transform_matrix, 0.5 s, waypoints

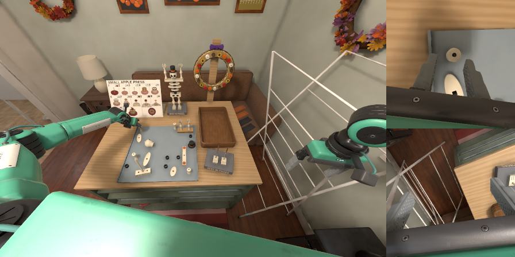R 389 -323 345, 0 0 -100, 0 100 0, 110. L 689 533 89, 47 0 -88, 0 -100 0, 39. Base. Head 11 47. Camera 133 16 747, 67 13 -73, 19 -98 0
right matrix: -1.000 -0.001 -0.002 0.389 -0.001 1.000 0.001 -0.323 0.002 0.001 -1.000 0.345; gripper: 0.110
left matrix: 0.882 0.004 0.471 0.689 0.006 -1.000 -0.002 0.533 0.471 0.005 -0.882 0.089; gripper: 0.039
base: 0.000 0.000 0.000
head: 0.188 0.820

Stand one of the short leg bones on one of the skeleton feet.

right matrix: -1.000 -0.001 -0.001 0.389 -0.001 1.000 0.002 -0.323 0.001 0.002 -1.000 0.345
left matrix: 0.883 0.003 0.470 0.706 0.005 -1.000 -0.003 0.526 0.470 0.005 -0.883 0.045
head: 0.187 0.820
